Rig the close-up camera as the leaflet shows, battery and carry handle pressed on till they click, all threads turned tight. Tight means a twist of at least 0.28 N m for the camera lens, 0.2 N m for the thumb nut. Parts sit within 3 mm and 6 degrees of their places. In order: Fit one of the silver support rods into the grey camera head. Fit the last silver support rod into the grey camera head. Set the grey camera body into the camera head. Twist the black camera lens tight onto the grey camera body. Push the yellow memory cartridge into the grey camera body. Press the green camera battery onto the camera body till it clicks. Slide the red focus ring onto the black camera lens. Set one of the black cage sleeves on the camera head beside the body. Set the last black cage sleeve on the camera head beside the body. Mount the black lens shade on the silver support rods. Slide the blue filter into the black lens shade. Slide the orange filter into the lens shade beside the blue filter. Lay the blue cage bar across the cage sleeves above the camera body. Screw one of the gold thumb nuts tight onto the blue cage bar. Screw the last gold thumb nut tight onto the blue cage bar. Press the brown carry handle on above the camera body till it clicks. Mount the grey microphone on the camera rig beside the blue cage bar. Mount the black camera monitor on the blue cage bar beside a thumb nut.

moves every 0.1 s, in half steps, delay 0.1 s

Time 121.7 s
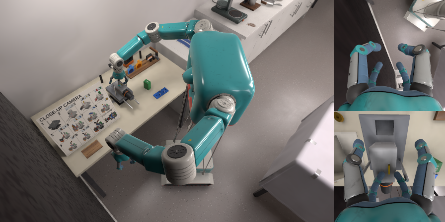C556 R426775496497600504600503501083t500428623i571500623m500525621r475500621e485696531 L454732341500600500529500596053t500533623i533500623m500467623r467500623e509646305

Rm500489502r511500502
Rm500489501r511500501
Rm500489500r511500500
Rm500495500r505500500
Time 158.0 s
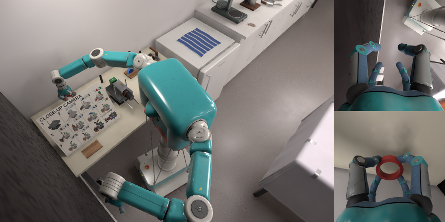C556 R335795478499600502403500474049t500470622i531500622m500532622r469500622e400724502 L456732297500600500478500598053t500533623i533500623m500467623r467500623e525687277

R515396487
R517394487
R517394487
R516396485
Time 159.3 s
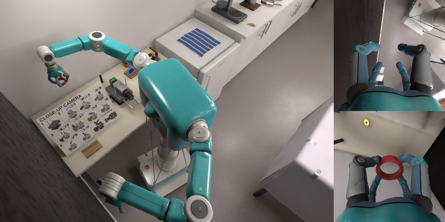C556 R342746470500600501403500474049t500470622i531500622m500532622r469500622e402700510 L456732297500600500478500598053t500533623i533500623m500467623r467500623e525687277

B494500492
B484500479
R508496506 B473501463
L509492508 B463500450
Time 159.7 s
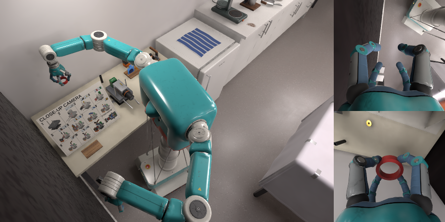C556 R346746475500600502403501476049t500470622i531500622m500532622r469500622e407700514 L455733300500600500481500598053t500533623i533500623m500467623r467500623e524687278

R506494506 L504494505 B455499439
B449499427
R502498504 L498500501 B446499416
B446498411
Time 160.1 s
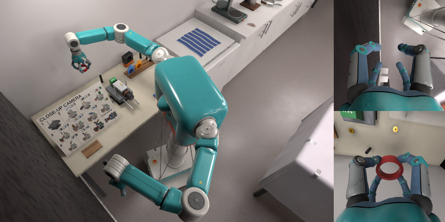C556 R374746505500600501401500490049t500470622i531500622m500532622r469500622e439700535 L457732316500600500494500600053t500533623i533500623m500467623r467500623e522687285

L500498500 B449497409
B454496411
B463494420
B474493432
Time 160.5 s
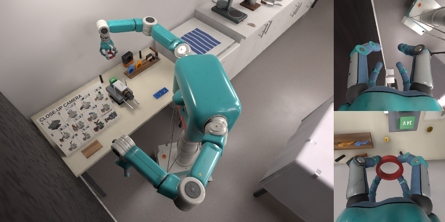C556 R412746536500600501400500507049t500470622i531500622m500532622r469500622e481700554 L461732335500600500511500599053t500533623i533500623m500467623r467500623e519687293

B485492447
R494500499 L497500500 B493492466
R495498497 L499500498 B490491493
R496496493 L502498493 B480490519
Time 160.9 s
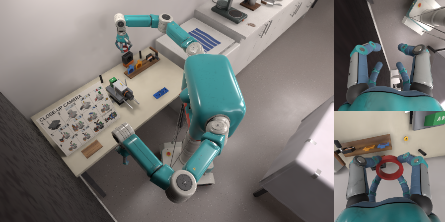C556 R431746552501600501402500518049t500470622i531500622m500532622r469500622e500700561 L459732347500600500522500598053t500533623i533500623m500467623r467500623e517687298

B469492528
R511492501 L516492500 B459495529
B452497540
R499500498 L503498501 B448498553
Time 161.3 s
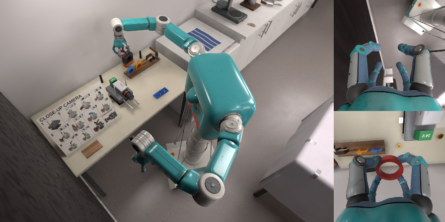C556 R429745537500600501400500505049t500470622i531500622m500532622r469500622e498700557 L483732337500600500509500600053t500533623i533500623m500467623r467500623e543687297

R498496494 B447500560
L501498497 B448501565
B453503565
B459504564
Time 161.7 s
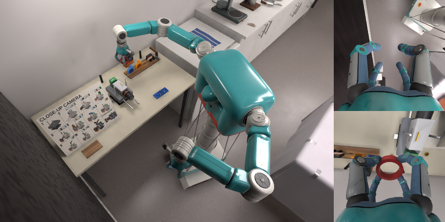C556 R435745520500600501401500489049t500470622i531500622m500532622r469500622e500700550 L521732332500600500493500600053t500533623i533500623m500467623r467500623e586687301

Ri449501457m500448457r551501455 B468505557
Ri449501457r551501455 B479506546
Ri449501457r551501455 L496498501 B490507533
Ri449501457r551501455
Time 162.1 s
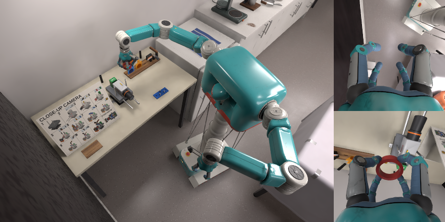C556 R440745506500600501403500477049t500470622i531500622m500532622r469500622e499700543 L549732330500600500481500598053t500533623i533500623m500467623r467500623e618687307

R497500499i449501457r551501455 L495500497
R502498506i449501457r551501455 L499498502
Ri449501457r551501455
Ri449501457r551501455
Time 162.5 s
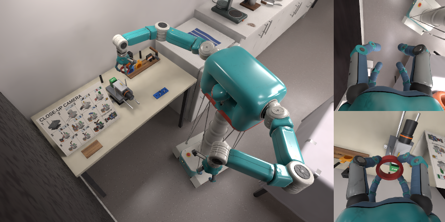C556 R437746500500600502404500474049t500470622i531500622m500532622r469500622e497700541 L551732328500600500478500598053t500533623i533500623m500467623r467500623e621687308

Ri449501457r551501455 L500498500
Ri449502457r551501455
Ri449502457r551501455
Ri449502457r551502455
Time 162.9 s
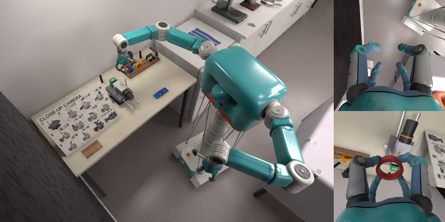C556 R437746501500600501404500474049t500470622i531500622m500532622r469500622e497700541 L551732328500600500478500598053t500533623i533500623m500467623r467500623e620687308

R504498499502498499500i449502457r551502455 B500500500
R510512478511490495500i449502457r551502455
R520530455522480489500i449502457r551502455
R531540441533470486500i449502457r551502455
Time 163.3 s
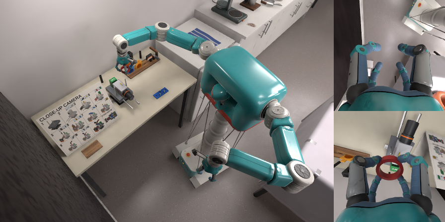C556 R438748498502600507405504469049t500470622i531500622m500532622r469500622e494702536 L550732328500600500478500598053t500533623i533500623m500467623r467500623e620687308

R536540437541462484500i449502457r551502455e467512418
R533540436546458486500i449502457r551502455e471498408 Le500500500
R529538442547460490500i449502457r551502455e476488405 Le498498501
R528536448548460494500i449502457r551502455e484484403 Le498498501
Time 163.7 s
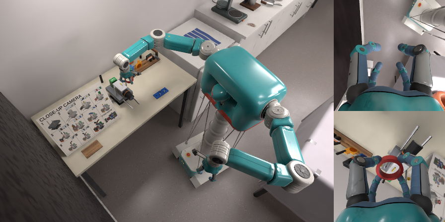C556 R445757485506592538418527449049t500470622i531500622m500532622r469500622e488702517 L551732328500600500478500598053t500533623i533500623m500467623r467500623e620687308

R528534452549460496500i449502457r551502455e489484399 Le498500501
R528534452550460500500i449502457r551502455e497488397 Le498500501
R528536452549458504500i449502457r551502455e504492393 Le498500501
R528538454548458509500i449502457r551502455e513496390
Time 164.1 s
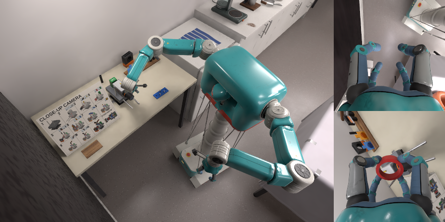C556 R450765475491572569436549441049t500470622i531500622m500532622r469500622e488700495 L551732328500600500478500598053t500533623i533500623m500467623r467500623e620687308

R529538456547460511500i449502457r551502455e518508392
R529538458546460516500i449502457r551502455e524532399
R527542459545460520500i449502457r551502455
R527550459544460522500i449502457r551502455
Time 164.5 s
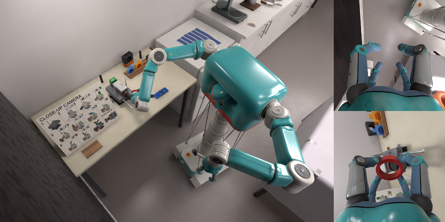C556 R455772466462542582448564443049t500470622i531500622m500532622r469500622e493705474 L551732328500600500478500598053t500533623i533500623m500467623r467500623e620687308

R521556467541460525500i449502457r551502455
R501554496537462527500i449502457r551502455
R475544528530466524500i449502457r551502455
R464526540520478517500i449502457r551502455
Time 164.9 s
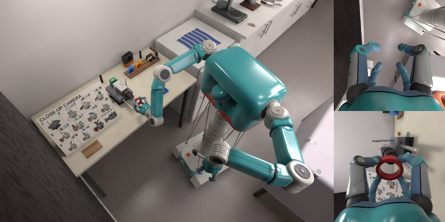C556 R457782460437513577451570448049t500470622i531500622m500532622r469500622e499718464 L551732328500600500478500598053t500533623i533500623m500467623r467500623e620687308

R469510536509488510500t500540473i449502457r551502456
R483498522503496503500i449502457r551502456
Ri449502457r551502455
R501496502i449502457r551502455
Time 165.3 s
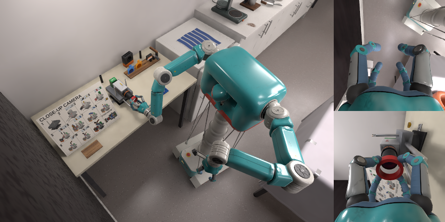C556 R451786467428500569451571449049t500470622i531500622m500532622r469500622e499723467 L551732328500600500478500598053t500533623i533500623m500467623r467500623e620687308

Ri449502457r551502456
Ri449502457r551502455
Ri449502457r551502455
R499496502i449502457m500448456r551502455
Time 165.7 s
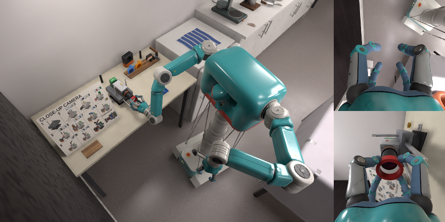C556 R451786467428500570451571449049t500470622i531500622m500532622r469500622e498723467 L551732328500600500478500598053t500533623i533500623m500467623r467500623e620687308

R494496508501500502500i449502457r551502455
R491496513i449502457r551502455
R490498515i449502457r551502455
R491496513i449502457r551502455
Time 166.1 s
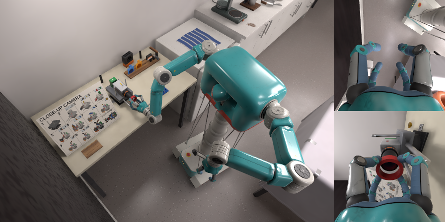C556 R449785468428499570450571450049t500470622i531500622m500532622r469500622e498723468 L551732328500600500478500598053t500533623i533500623m500467623r467500623e620687308

R491496511i449502457r551502455
R494496508i449502457r551502455
R497498505i449502457r551502455
Ri449502457r551502455
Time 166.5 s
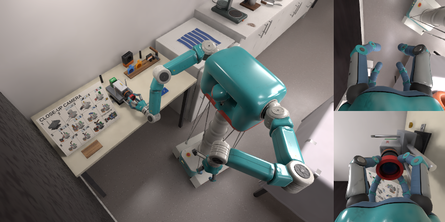C556 R447785471428499570450571450049t500470622i531500622m500532622r469500622e497723469 L551732328500600500478500598053t500533623i533500623m500467623r467500623e620687308

Ri449502457r551502455
Ri449502457r551502455
R499496504i449502457r551502455
R493496510i449502457r551502455
R486496517i449502457r551502455
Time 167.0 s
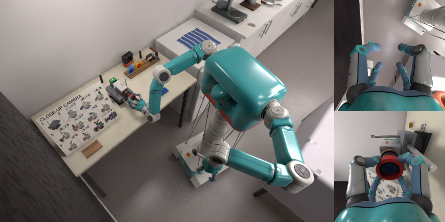C556 R447785471428499570451571450049t500470622i531500622m500532622r469500622e497723470 L551732328500600500478500598053t500533623i533500623m500467623r467500623e620687308

R483498520i449502457r551502455
R481498520i449502457r551502455
R484496517i449502457r551502455
R487496514i449502457r551502455
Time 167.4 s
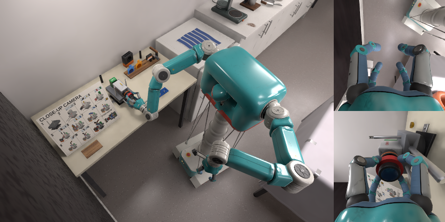C556 R443785475428499570450571450049t500470622i531500622m500532622r469500622e496723472 L551732328500600500478500598053t500533623i533500623m500467623r467500623e620687308

R489496514i449502457r551502455
R493498510i449502457r551502455
Ri449502457r551502455
Ri449502457r551502455
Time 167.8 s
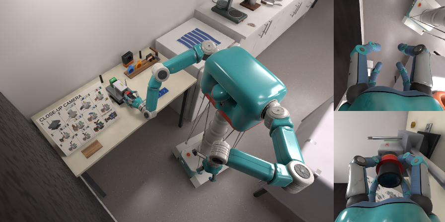C556 R441785477428499570450571450049t500470622i531500622m500532622r469500622e495723473 L551732328500600500478500598053t500533623i533500623m500467623r467500623e620687308

Ri449502457r551502455
Ri449502457r551502455
Ri449502457r551502455
Rt500537476i451502460m500449459r550502459
Rt500508496i475502489m500473488r526502488
Rt500483500i514500500m500510500r488500500
Rt500479498i518500499m500518499r483500499
Rt500478498i519500499m500519499r481500499
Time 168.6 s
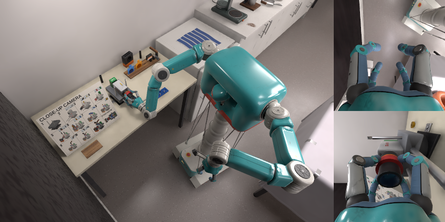C556 R441785477428499569451571450053t500466621i533500622m500533622r467500622e495723473 L551732328500600500478500598053t500533623i533500623m500467623r467500623e620687308

Rt500499501i508500500m500510500r491500500
Rt500509502i497500501m500497501r502500501
Rt500511503i492500502m500492502r507500502
Rt500507501r507500501
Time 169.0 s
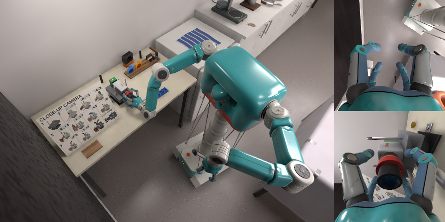C556 R440785477428499570450571450080t500454622i547500622m500547622r453500622e495723474 L551732328500600500478500598053t500533623i533500623m500467623r467500623e620687308

Ri495500501
Rt500501500m500498500
hold
Rm500499500
hold
R512496490
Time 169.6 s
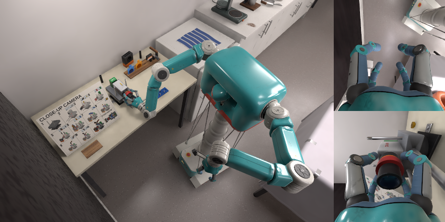C556 R441785477428499570450571450067t500460623i540500623m500540623r460500623e495723474 L551732328500600500478500598053t500533623i533500623m500467623r467500623e620687308

R528496475
R541498463
R546498457
R541486463494500493500
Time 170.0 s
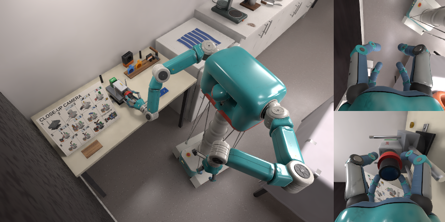C556 R447785471428499570451571450066t500460623i539500623m500540623r460500623e497724470 L551732328500600500478500598053t500533623i533500623m500467623r467500623e620687308

R533468470483500484500
R517446487471502471500
R499434504459500460500e463374565
R488430516453500453500
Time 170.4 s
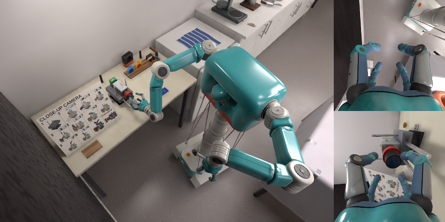C556 R452779466430521568461569439066t500460623i539500623m500540623r460500623e492705476 L551732328500600500478500598053t500533623i533500623m500467623r467500623e620687308

R485434519450500450500
R483440520452500450500
R481440520452500450500
R481442520450500450500
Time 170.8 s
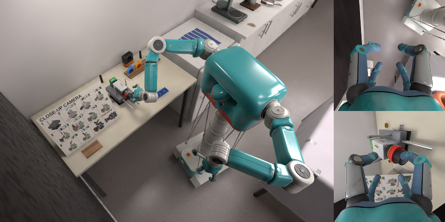C556 R449768469443562555482556419066t500460623i539500623m500540623r460500623e489688495 L551732328500600500478500598053t500533623i533500623m500467623r467500623e620687308

R480442523450500450500e517464608
R476440526452500450500e520478590
R474438526452500451500e517494572
R474440526456498457500e513502552
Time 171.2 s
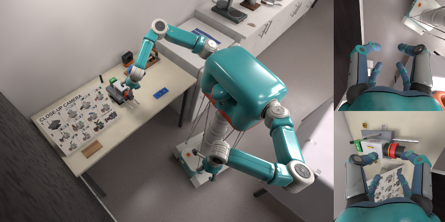C556 R444755474478595522498523403066t500460623i539500623m500540623r460500623e493680522 L551732328500600500478500598053t500533623i533500623m500467623r467500623e620687308

R476442526463498465500
R484458517476498476500
R496480507
hold
